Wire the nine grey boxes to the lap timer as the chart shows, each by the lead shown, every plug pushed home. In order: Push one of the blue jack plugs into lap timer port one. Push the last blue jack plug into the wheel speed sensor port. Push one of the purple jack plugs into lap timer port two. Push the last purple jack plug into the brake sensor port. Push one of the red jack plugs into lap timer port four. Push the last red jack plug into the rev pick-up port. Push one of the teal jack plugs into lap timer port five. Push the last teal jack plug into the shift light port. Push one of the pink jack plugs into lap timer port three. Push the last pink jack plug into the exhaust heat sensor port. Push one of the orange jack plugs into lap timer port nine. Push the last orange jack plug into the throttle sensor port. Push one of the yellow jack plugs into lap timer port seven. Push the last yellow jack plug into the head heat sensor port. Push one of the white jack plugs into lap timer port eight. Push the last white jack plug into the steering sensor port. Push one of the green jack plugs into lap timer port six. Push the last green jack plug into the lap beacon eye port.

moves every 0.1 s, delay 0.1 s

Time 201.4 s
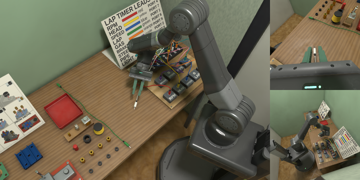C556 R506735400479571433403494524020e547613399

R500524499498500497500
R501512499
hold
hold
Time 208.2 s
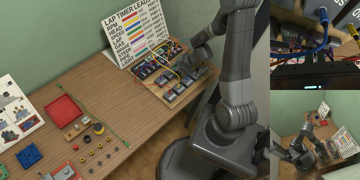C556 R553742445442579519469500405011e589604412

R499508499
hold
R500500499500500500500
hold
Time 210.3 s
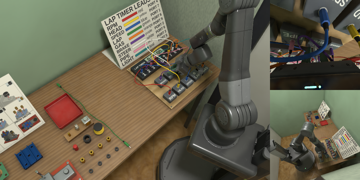C556 R553743445443580518469500405023e588605413

R511481495499500493500
R512475496499500493500
R507466497503500497500
R503456498509500501500
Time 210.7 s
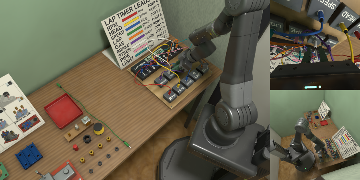C556 R558734444449584518470502405023e589597401

R502445498514499503500
R502438497517497503500
R500436497519493500500
R495437495521489497500
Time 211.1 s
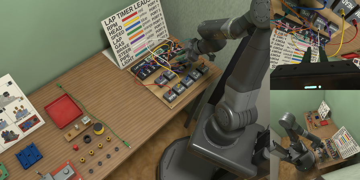C556 R559708443446577534473522406023e596587374

R484441490522484495500
R471449485521480494500
R457463480518476492500
R448478476515472490500
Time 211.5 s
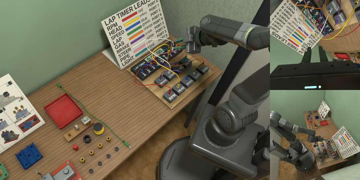C556 R552686439442569543495549413023e606584346

R443491474513471488500
R441498473513471487500
R440501473514471487500
R441503472515472488500
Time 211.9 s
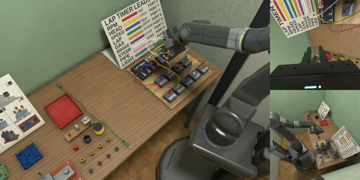C556 R524680426439573530545564438023e608584347

R441504472517472489500
R441504472518473490500
R441504473518474491500
R441504473518475492500
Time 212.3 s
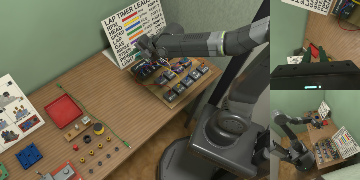C556 R498681414440576525574564482023e597584354

R441504473519476493500
R441504473519477495500
R442504474518478496500
R442505475518479497500
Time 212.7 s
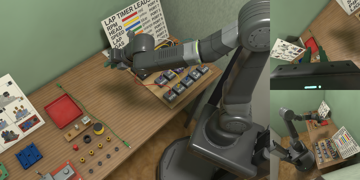C556 R472682402439575525579555528023e580587357

R441508478518481498500
R441514484517483498500
R442522494516484498500
R445530505515486497500
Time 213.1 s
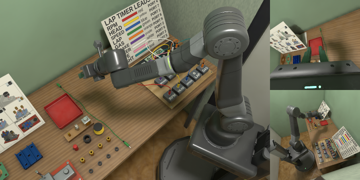C556 R445687392435571527568539562023e560593356

R451537516515489496500
R458542525514492496500
R465545533512493496500
R470547537511494497500
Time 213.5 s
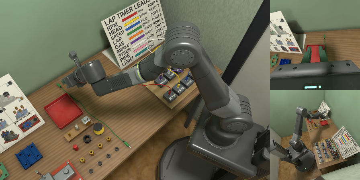C556 R424703399435569532559519579023e536608360

R472547538510495497500
R472548538509495497500
R472549537507496498500
R475549536506498499500
